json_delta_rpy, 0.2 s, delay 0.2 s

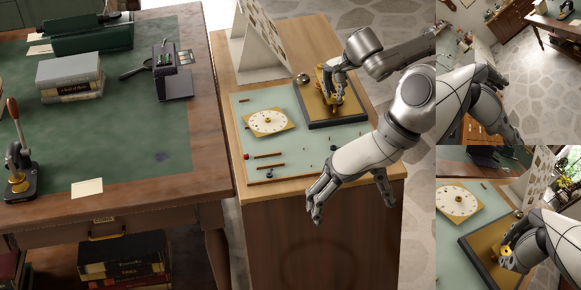R 479 -575 100, 1 0 -100, 39 -92 0, 18, tips 16 32 134, 26 67 136, 6 66 135, -11 47 60. L 634 237 434, 0 0 -100, -100 0 0, 104, tips 9 10 133, 25 -112 135, 6 -113 135, -11 -113 131. Base. Camera 829 1005 1172, 1 -80 -60, -99 9 -13

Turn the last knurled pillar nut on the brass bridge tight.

{"right": {"position": {"x": 0.4, "y": 0.0, "z": -0.1}, "rotation": {"roll": 0.2, "pitch": 0.0, "yaw": 8.3}, "grip": 0.21, "thumb": {"thumb_x": -0.1, "thumb_y": -1.7, "thumb_z": 0.3}, "index": {"index_x": 0.1, "index_y": 2.6, "index_z": 0.3}, "middle": {"middle_x": 0.0, "middle_y": 2.3, "middle_z": 0.2}}}
